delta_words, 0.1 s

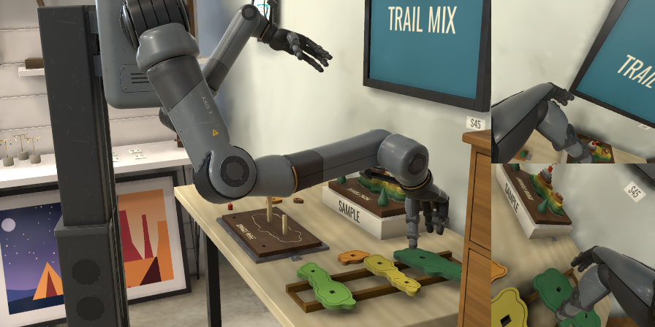R 362 486 1135, 6 100 -4, 69 -1 73, 83, tips 17 -2 125, 28 98 125, 6 97 125, -13 41 66. L 189 161 1671, 51 54 -67, -71 -17 -68, 96, tips 17 13 122, 29 -106 123, 6 -107 125, -18 -107 121. Base. Camera 566, -1 27 96, 100 3 0

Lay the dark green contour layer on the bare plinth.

R right 1 down 25 tipaway 0 open 7t500495498i500502499m500502500r500500501 L right 0 B500500500
